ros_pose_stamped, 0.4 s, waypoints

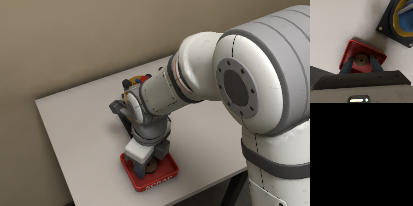R 479 24 17, 0 0 -100, 51 -86 0, 52. Camera 92 220 763, 56 -30 -77, -44 -90 3
pose: {position: {x: 0.4793, y: 0.0243, z: 0.0171}, orientation: {x: 0.964, y: 0.266, z: 0.000, w: 0.000}}
gripper: {position: 0.0524}

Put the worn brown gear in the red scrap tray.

pose: {position: {x: 0.4794, y: 0.0243, z: 0.0237}, orientation: {x: 0.964, y: 0.266, z: 0.001, w: 0.001}}
gripper: {position: 0.0564}
